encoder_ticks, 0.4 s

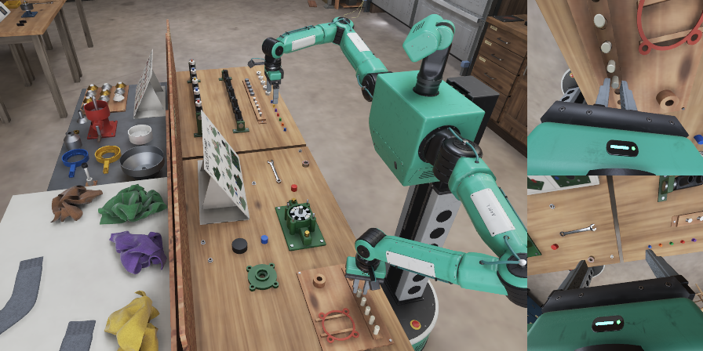R joints 0 102 4 114 103 -89 25, 436 -503 294, 0 0 -100, 0 -100 0, 110. L joints 92 79 -124 133 -112 67 -55, 358 363 48, -1 0 -100, 92 -39 -1, 19. Torso joints 696. Base. Camera 818 1016 1083, -17 -76 -62, -98 22 1
2052,3214,2099,3350,3224,1033,2329,110,3100,2947,636,3558,771,2813,1422,19,696,0,0,2048

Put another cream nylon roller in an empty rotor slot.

2052,3214,2099,3350,3224,1034,2329,110,3104,2950,641,3560,778,2820,1419,0,696,0,0,2048
